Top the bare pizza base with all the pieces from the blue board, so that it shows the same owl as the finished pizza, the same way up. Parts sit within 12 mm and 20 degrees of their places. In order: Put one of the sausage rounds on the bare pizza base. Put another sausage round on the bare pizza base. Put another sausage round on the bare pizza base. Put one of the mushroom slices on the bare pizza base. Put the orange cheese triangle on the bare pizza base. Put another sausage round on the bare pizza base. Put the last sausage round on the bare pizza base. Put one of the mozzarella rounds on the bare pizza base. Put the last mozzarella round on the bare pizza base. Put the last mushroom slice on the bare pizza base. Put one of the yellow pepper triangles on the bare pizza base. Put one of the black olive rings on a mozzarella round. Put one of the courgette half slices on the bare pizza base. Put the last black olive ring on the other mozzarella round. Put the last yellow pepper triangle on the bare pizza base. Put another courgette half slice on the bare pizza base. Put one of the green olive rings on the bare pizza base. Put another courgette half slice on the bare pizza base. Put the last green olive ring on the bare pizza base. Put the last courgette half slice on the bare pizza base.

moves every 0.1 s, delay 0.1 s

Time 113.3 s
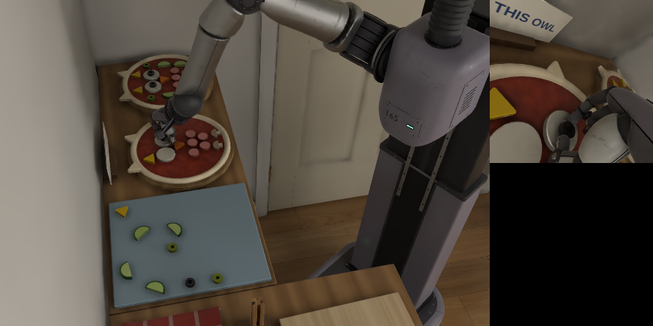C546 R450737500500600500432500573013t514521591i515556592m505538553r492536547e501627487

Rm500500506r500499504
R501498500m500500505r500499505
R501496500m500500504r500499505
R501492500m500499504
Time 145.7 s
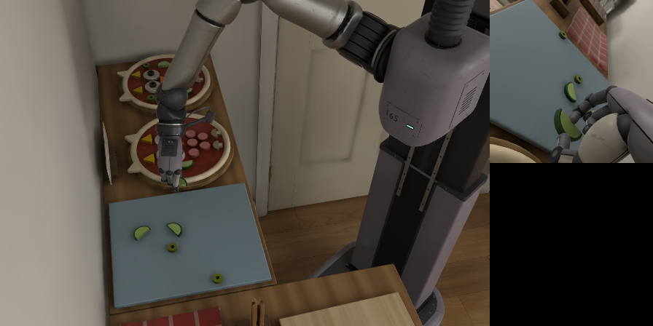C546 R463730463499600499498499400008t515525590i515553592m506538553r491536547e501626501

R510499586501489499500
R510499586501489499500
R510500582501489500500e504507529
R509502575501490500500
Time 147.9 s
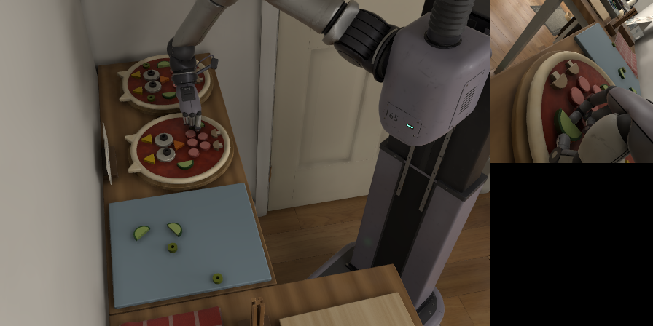C546 R468739514500600500521500402010t515523591i515554592m506538553r491536547e502636522

Rt500497500i500504500
hold
Rm500499503r500499503
Ri499501500m500499506r500499504
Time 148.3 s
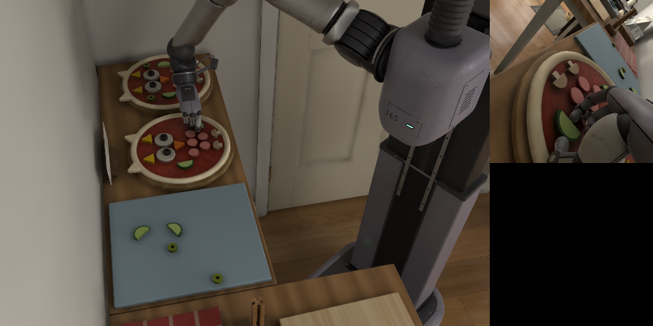C546 R468739514500600500521500402014t515521590i515558592m506537553r491536547e502636522

R501498499t499500500m500499507r501499504
R501496499i499500499m500500505r501499505
R501492499m500500504r500499504
R501488499r500499504
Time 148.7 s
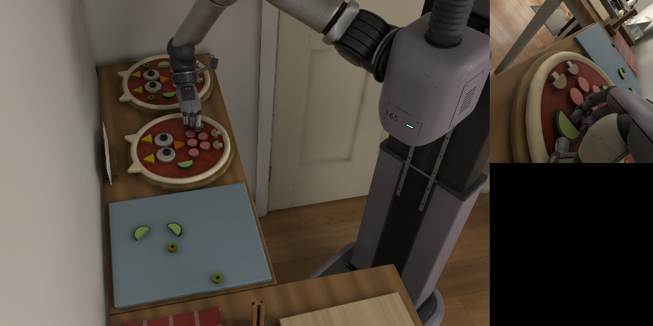C546 R468737513500600500521500402014t514521590i514558591m506536561r492534554e502635522

R502484494500501500500r500500502
R503481484500503500500
R506482467500507500500e505477485
R509486448500511500500e505476481
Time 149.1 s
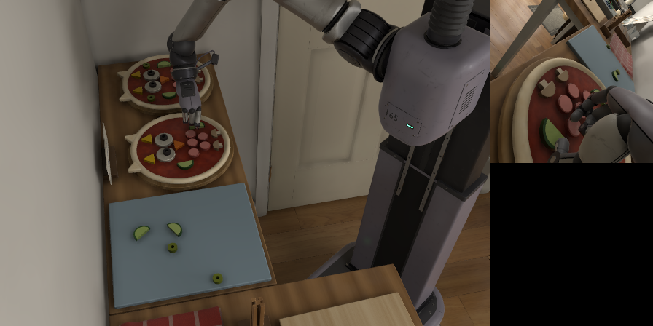C546 R469732507500600500516500401014t514521590i514558591m506536562r492534555e504629519

R511491432500514500500e505477479
R512495424500516500500e505481482
R513497420500517500500e503487485
R514499420500517500500e501493488
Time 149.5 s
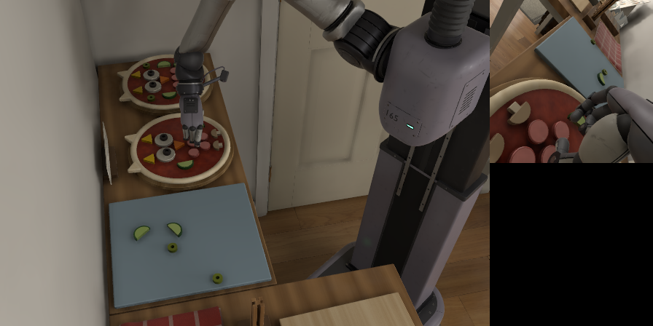C546 R473730482500600501497501400014t514521590i514558591m506536562r492534555e505622512

R514499419499517500500e498499492
R514499419499517500500
R514500418499518500500
R515500418500517500500
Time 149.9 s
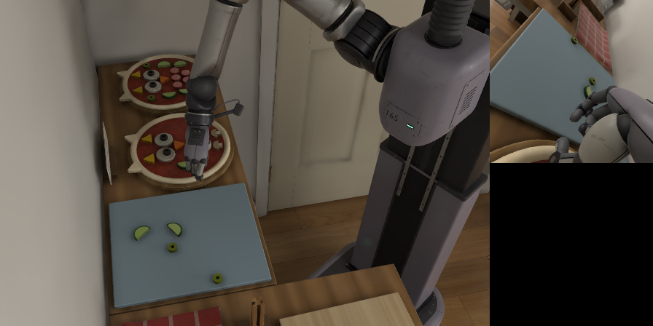C546 R478731454500600500477500403014t514521590i514558591m506536562r492534555e504623510

R514499420500517500500e480551514
R512497421500518500500e478548492
R509496420499519501500e479538466
R510497418498519502500e483525445
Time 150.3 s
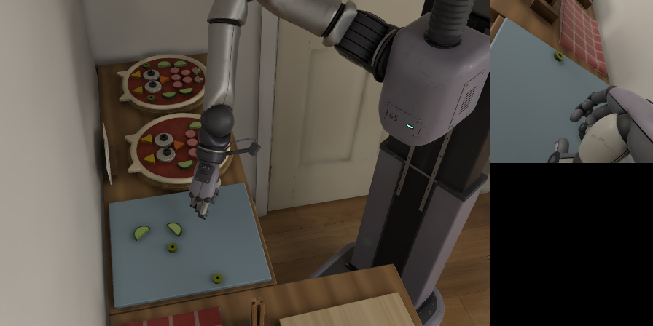C546 R482731431501600502461502408014t514521590i514558591m506536562r492534555e497638508

R511499421498517501500e489518436
R512501428498515501500
R510505441498513500500
R507509456499510501500
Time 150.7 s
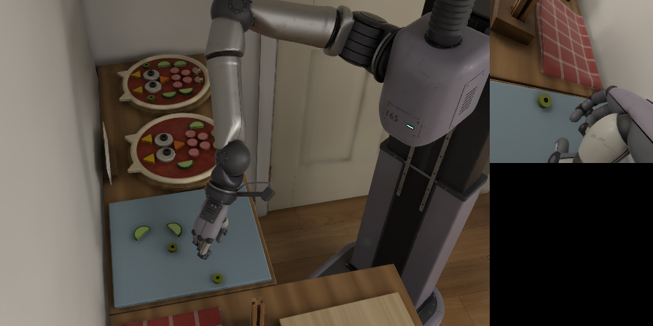C546 R486731405501600501443501418014t514521590i514558591m506536562r492534555e495643487

R505510473
R503507486
hold
R501500499499500500500
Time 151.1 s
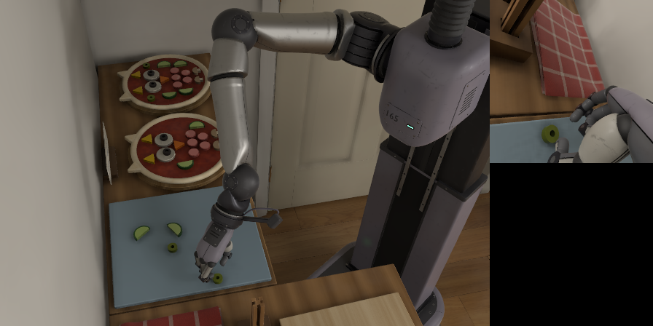C546 R487734400500600501440501420014t514521590i514558591m506536562r492534555e495645479

hold
hold
R501506500
R500512500
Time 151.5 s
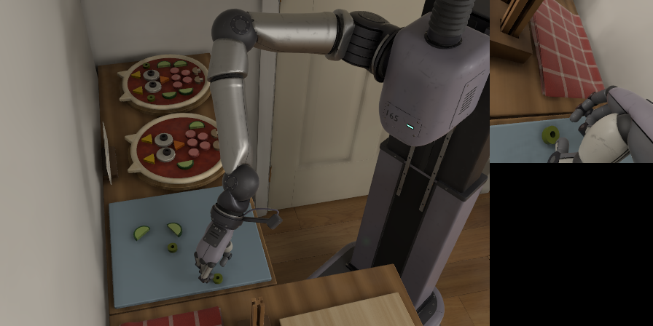C546 R487734400500600500440500420014t514521590i514558591m506536562r492534555e495646479

R500517500
R500517500
R501514500
R502510500
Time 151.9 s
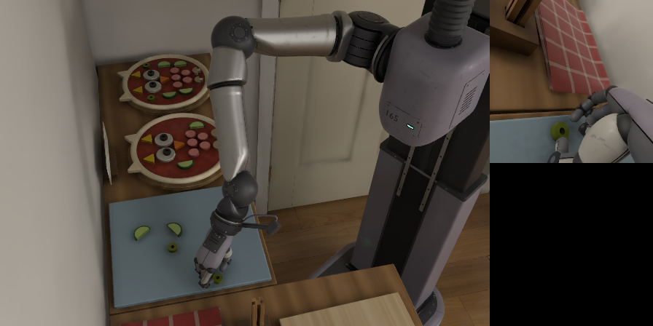C546 R486740400500600500440500420014t514521590i514558591m506536562r492534555e495650478

hold
hold
hold
hold
Re502495495
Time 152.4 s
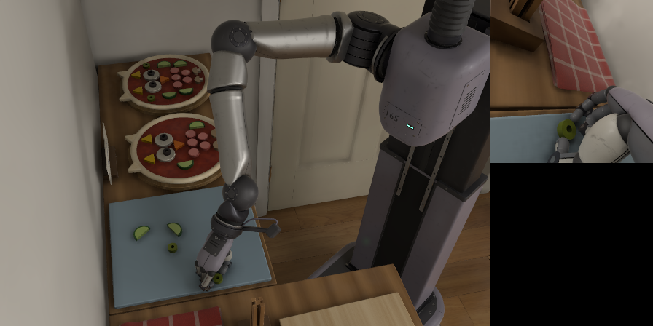C546 R486741400500600500440500420014t514521590i514558591m506536562r492534555e495651478

R501499499e507483485
Re514472472
R501499499e519467466
Re522470464
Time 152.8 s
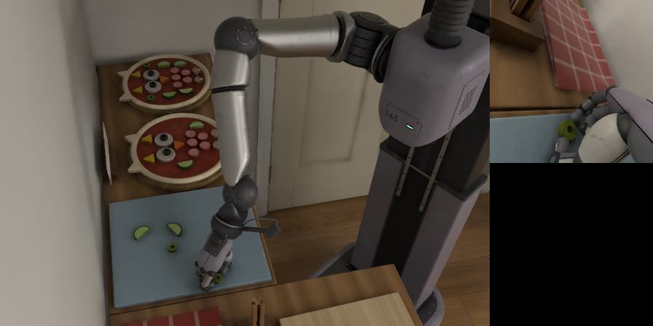C546 R487741399500600500440500420014t514521590i514558591m506536562r492534555e498643471

Re524474465
Re524478468
Re524482470
Re523486473
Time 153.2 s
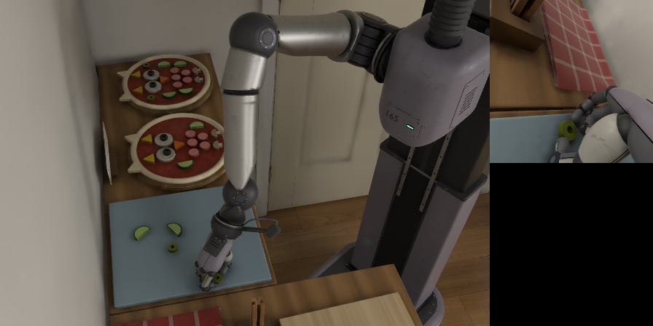C546 R486741400500600500440500420014t514521590i514558591m506536562r492534555e506635460

R501499500e522490475
Re521492478
Re521494479
Re520496480
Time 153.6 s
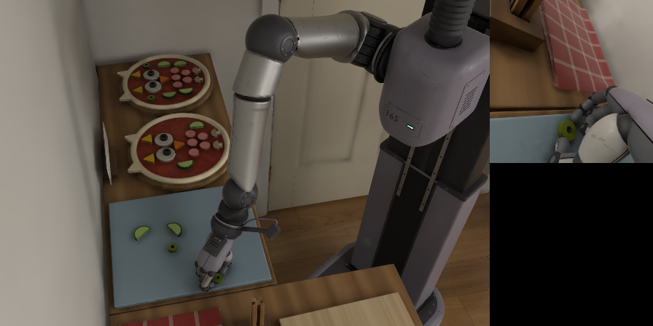C546 R486741400500600500440500420014t514521590i514558591m506536562r492534555e513632452

Re520497481
Re520498481
Re521499481
Re522500481
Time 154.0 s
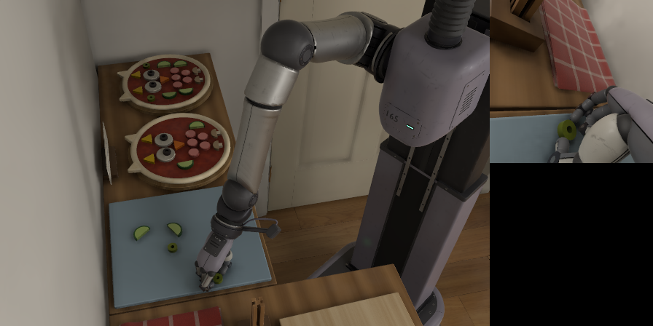C546 R486741400500600500440500420014t514521590i514558591m506536562r492534555e520632446

Re523502481
Rt501505500i501496500e520503484
hold
Ri500496500
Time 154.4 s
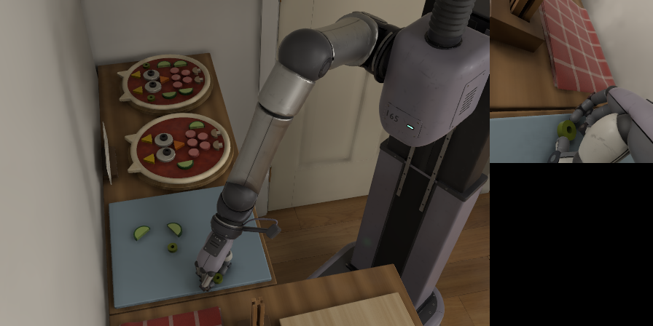C546 R486741399500600500440500420009t514524591i515555591m506536562r492534555e527632441

Rt500501500
Rt500499499
Rt500502498i501496498m500500498r500500498
Rt500504498i501496498m500500497
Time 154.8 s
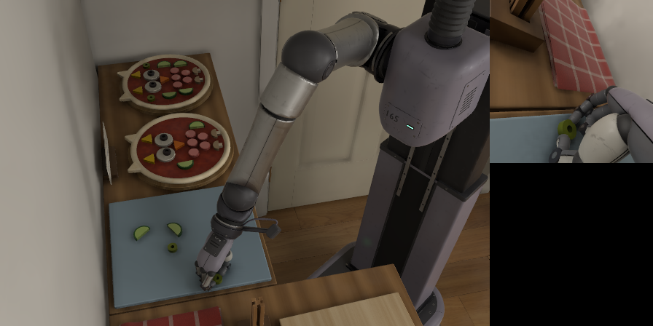C546 R486741399500600500440500420008t514524590i515553591m506536561r492534554e527632440

Rt500505498i501495498r500500497
R501498500m500500497
R501496500t501505499r500500498
R501493500m500500497r500500498
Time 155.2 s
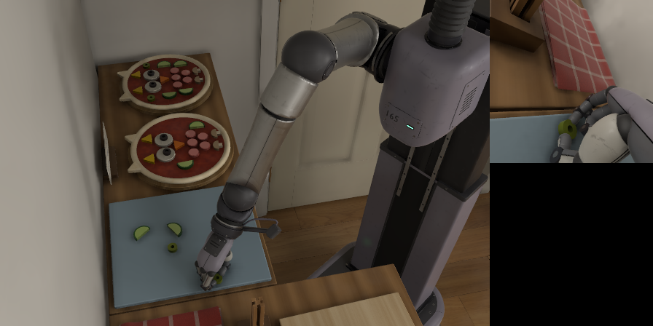C546 R486741399500600500440500420006t514525590i515552591m506536557r492534552e527632440

R501489500i501495499r500500498
R499485506m500500497r500500498
R495481515500501500500
R489480532500502500500t500506498i500495498r500501498
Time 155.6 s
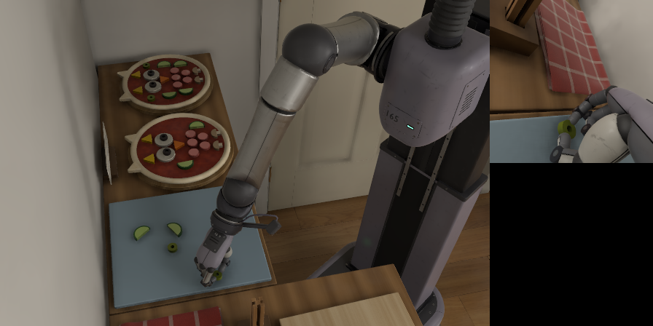C546 R486737401500600500440500420006t515526590i516551591m506536554r492534550e527628443

R481478550500503500500m500501499
R476482566500503500500
R473487575500503500500
R472494579500503500500t501505498m500501499r500501499
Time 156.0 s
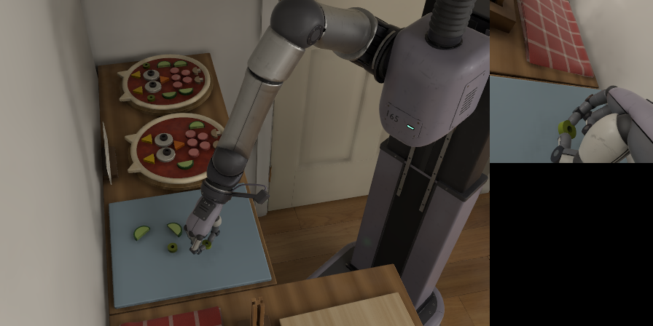C546 R478731420500600500437500422005t514526590i515551591m506537553r492535548e519620455

R472497579500503500500e470492552
R472499580501504500500e472496555
R472499579501504500500e476498559
R472499579501504500500e478501565
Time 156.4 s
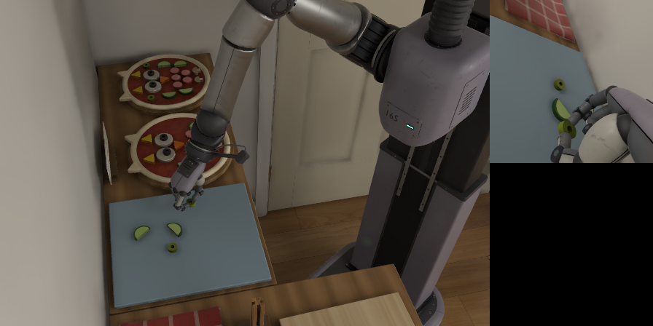C546 R468730447500600500434500425006t514526590i515551591m506538553r492536547e509618474

R472499579500503500500e483504568
R472499580500504500500e488506559
R472500580500504500500e492509549
R472500579501504500500
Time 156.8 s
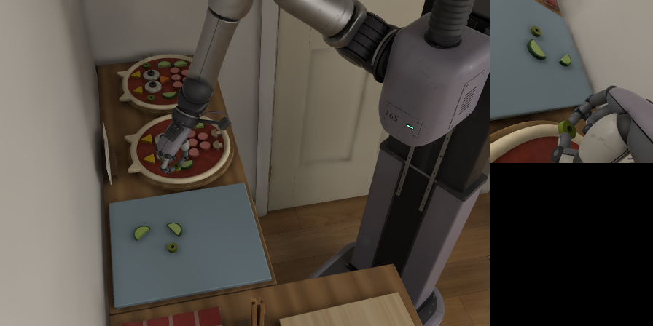C546 R458730474500600499431499428006t514526590i515551591m506538553r492536547e504620494

R472499579501503500500
R473500575501503500500
R476501569501503500500
R481505556
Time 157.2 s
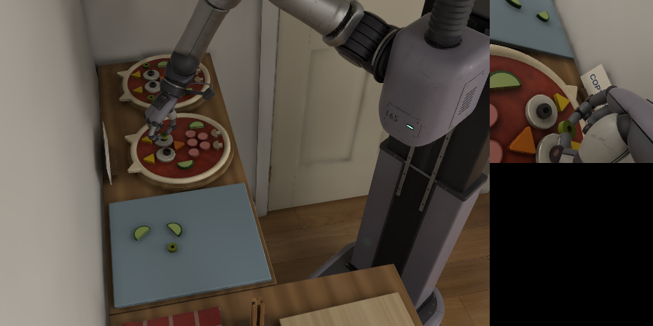C546 R447731502500600500428500431006t514526590i515551591m506538553r492536547e502625503

R486509541500502500500
R492512525
R496513512
R499512504
